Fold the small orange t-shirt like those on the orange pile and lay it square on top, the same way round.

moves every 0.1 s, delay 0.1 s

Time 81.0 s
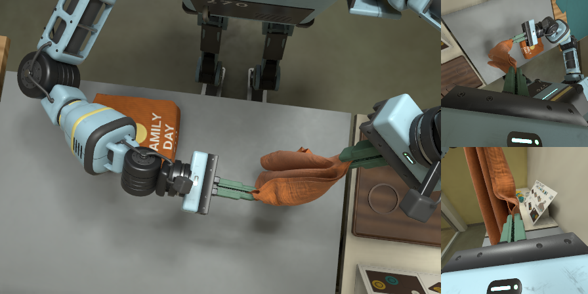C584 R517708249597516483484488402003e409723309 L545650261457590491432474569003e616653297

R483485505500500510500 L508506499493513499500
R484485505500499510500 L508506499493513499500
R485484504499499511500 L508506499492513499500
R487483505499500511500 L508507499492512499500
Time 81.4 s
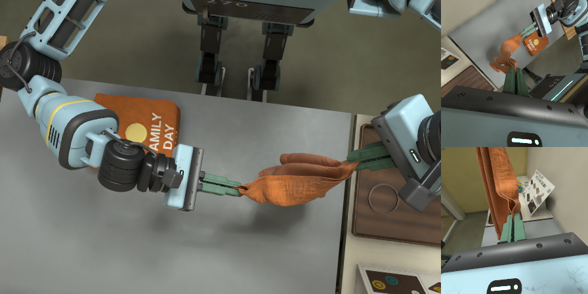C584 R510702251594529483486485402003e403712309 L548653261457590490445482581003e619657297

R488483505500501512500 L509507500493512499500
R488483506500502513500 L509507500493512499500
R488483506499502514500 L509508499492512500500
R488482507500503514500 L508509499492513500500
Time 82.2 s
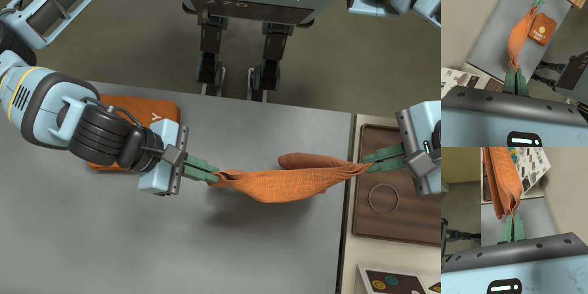C584 R498685258573565477488479403003e401686309 L556660260454588485481507598003e628665299

R491478512499503514500 L510511499492512500500
R492477512499503514500 L509511499492512499500
R493478512500502513500 L508510499493511499500
R494481511500502511500e509473504 L507510499494509500500
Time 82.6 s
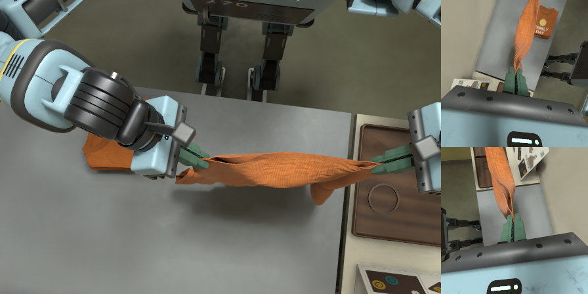C584 R494676263556578473489475404003e405673310 L560665260452586483499519598003e633670300

R496486508500502508500 L505508500496507500500
R498490505500501506500 L504505500497505500500
R498495502
R499498501500500501500
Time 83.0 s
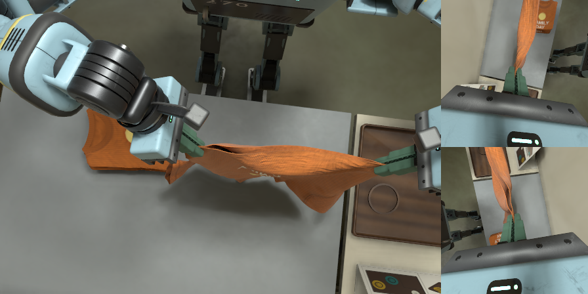C584 R492669267545585472490474404003e408664311 L563669260451585482510526596003e636674302

L500500500
hold
hold
hold
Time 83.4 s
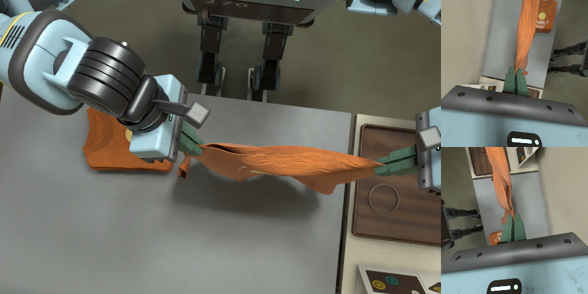C584 R492669267544585472490474404003e409663311 L563669260451585482510526596003e636674302

hold
hold
hold
hold
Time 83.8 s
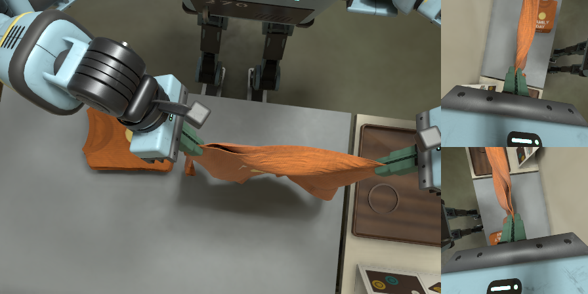C584 R492669267544585472490474404003e409663311 L563669260451585482510526596003e636674302

hold
hold
hold
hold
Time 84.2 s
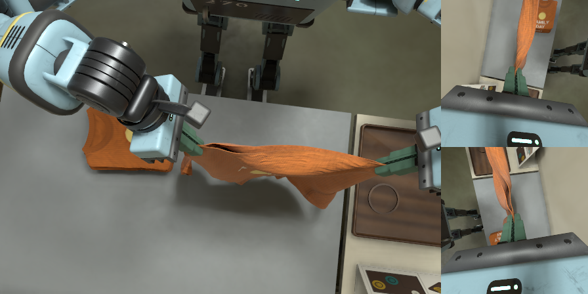C584 R492669267544585472490474404003e409663311 L563669260451585482510526596003e636674302

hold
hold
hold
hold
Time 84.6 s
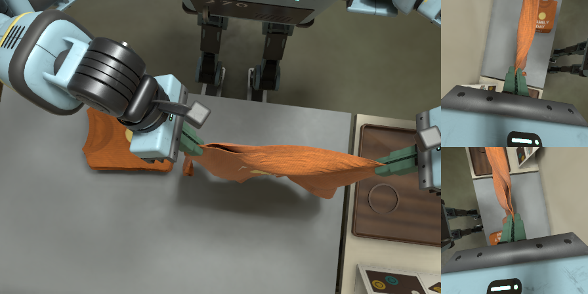C584 R492669267544585472490474404003e409663311 L563669260451585482510526596003e636674302

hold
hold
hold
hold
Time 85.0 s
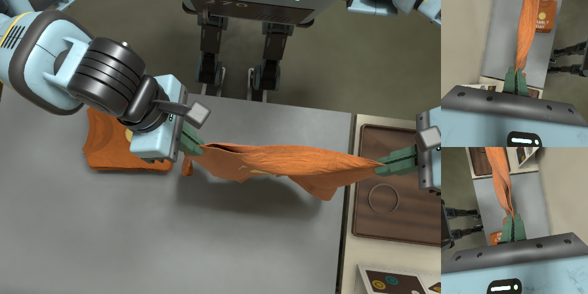C584 R492669267544585472490474404003e409663311 L563669260451585482510526596003e636674302

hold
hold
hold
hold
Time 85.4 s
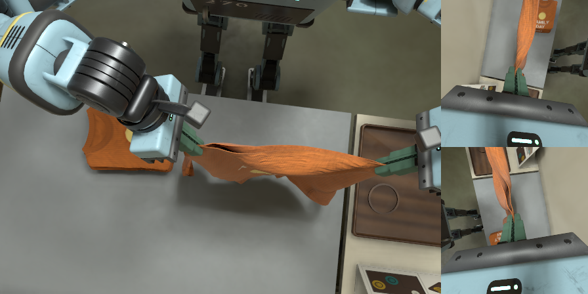C584 R492669267544585472490474404003e409663311 L563669260451585482510526596003e636674302

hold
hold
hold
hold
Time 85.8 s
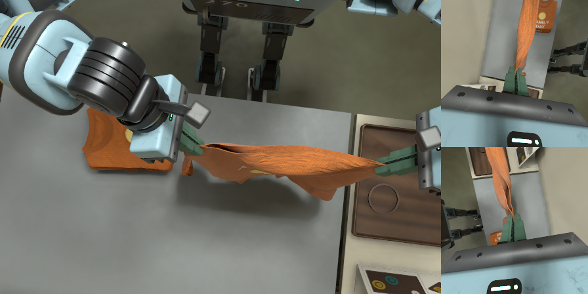C584 R492669267544585472490474404003e409663311 L563669260451585482510526596003e636674302

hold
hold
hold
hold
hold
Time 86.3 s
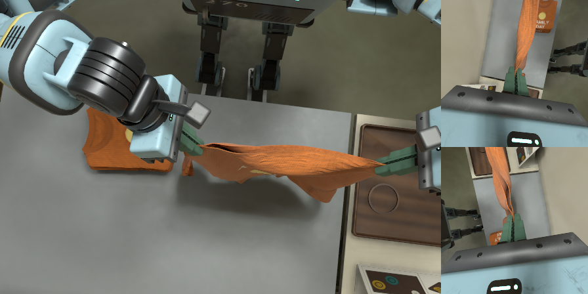C584 R492669267544585472490474404003e409663311 L563669260451585482510526596003e636674302

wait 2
R499500500 L501500500
R497500500 L503500499
R496500500 L504500499
R497500500 L504500499
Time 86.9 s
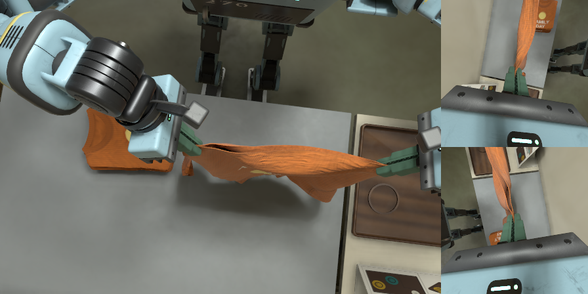C584 R491669267544585472490474404003e408664311 L564669259451585482510526596003e637674302

R497500500 L503500499
R497500500 L503500499499500499500
R498500500
L501500500
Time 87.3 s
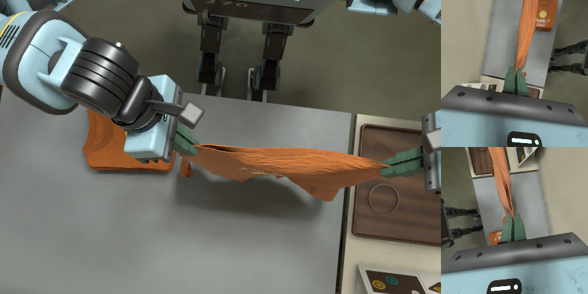C584 R490669267544585472490474404003e407664312 L565669259451585482510526596003e637674303

hold
R500500500
hold
hold
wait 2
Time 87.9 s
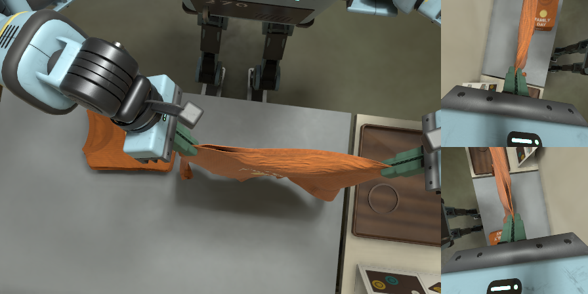C584 R490669267544585472490474404003e407664312 L565669259451585482510527596003e637674303

hold
hold
hold
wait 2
B496501500
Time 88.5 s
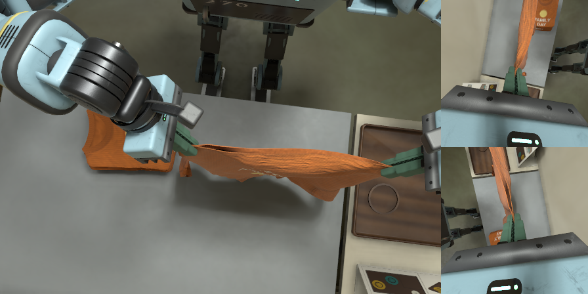C584 R490669267544585472490474404003e407664312 L565669259451585482510527596003e637674303

B485506500
B471512500
B459517501
B453520501
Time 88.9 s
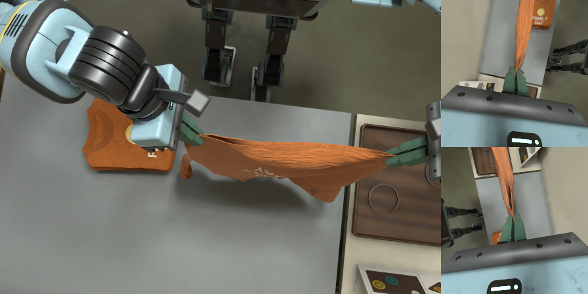C584 R493670274544585473490474404003e410664318 L569669266452586482510526596003e640674308

B453520500
B459517500
B470512500
B486506500
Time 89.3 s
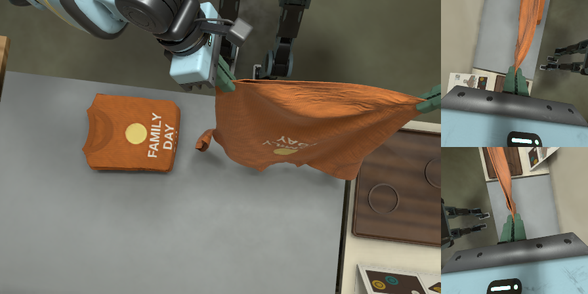C584 R505669294544585472490473404003e421664337 L581669286451585481510527596003e651674328

hold
L497502494501501500500
L498501496
hold
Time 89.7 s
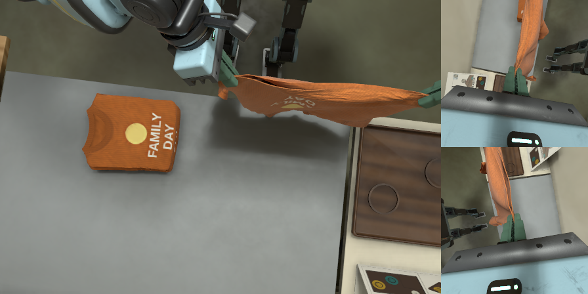C584 R505669294544585472490474404003e423664340 L581670286451585482511526596003e653674331

hold
hold
hold
hold
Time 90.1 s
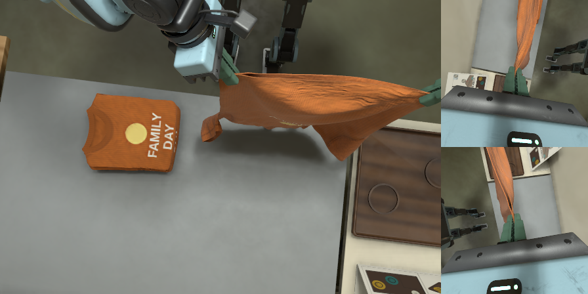C584 R506669295544585472490474404003e423664340 L581669287451585482510526596003e653674331

hold
hold
hold
hold
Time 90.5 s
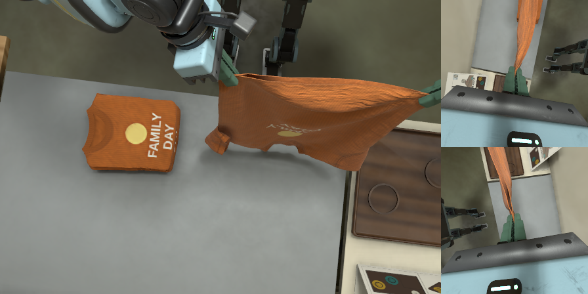C584 R506669295544585472490474404003e423664340 L581669287451585482511526596003e653674331

hold
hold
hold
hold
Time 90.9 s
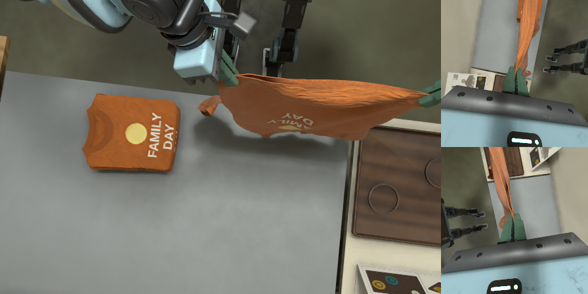C584 R506669295544585472490474404003e423664340 L581669287451585482511526596003e653674331

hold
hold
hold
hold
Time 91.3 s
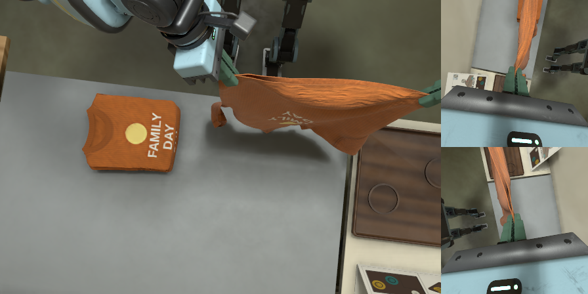C584 R506669295544585472490474404003e423664340 L581669287451585482511526596003e653674331

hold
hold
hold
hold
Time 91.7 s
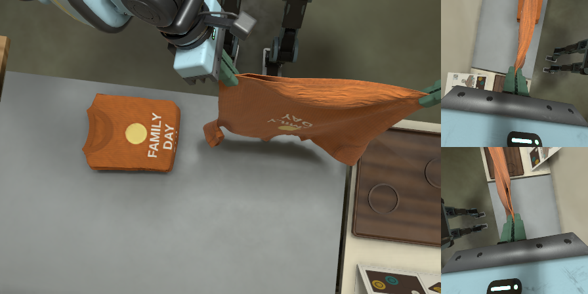C584 R506669295544585472490474404003e423664340 L581669287451585482511526596003e653674331

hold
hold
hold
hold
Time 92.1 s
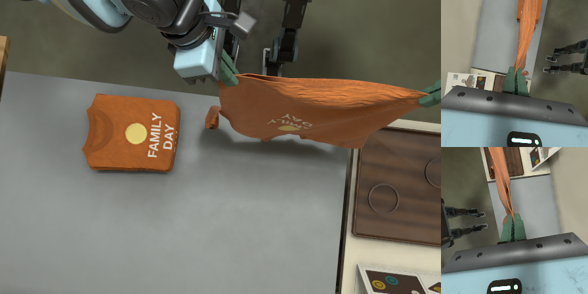C584 R506669295544585472490474404003e423664340 L581669287451585482511526596003e653674331

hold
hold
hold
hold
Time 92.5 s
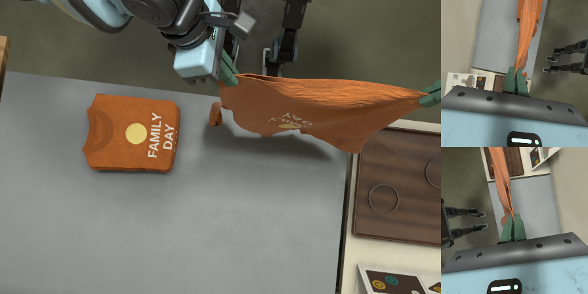C584 R506669295544585472490474404003e423664340 L581669287451585482511526596003e653674331

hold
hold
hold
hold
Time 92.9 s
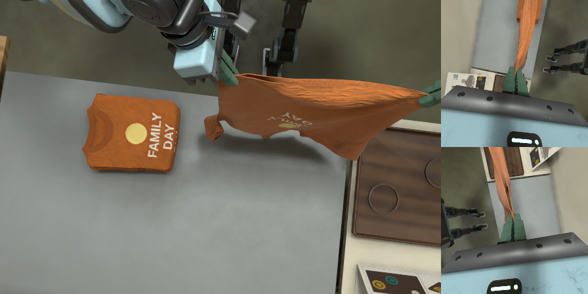C584 R506669295544585472490474404003e423664340 L581669287451585482511526596003e653674331

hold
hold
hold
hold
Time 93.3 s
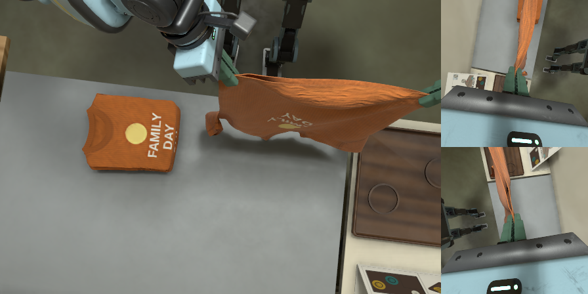C584 R506669295544585472490474404003e423664340 L581669287451585482511526596003e653674331

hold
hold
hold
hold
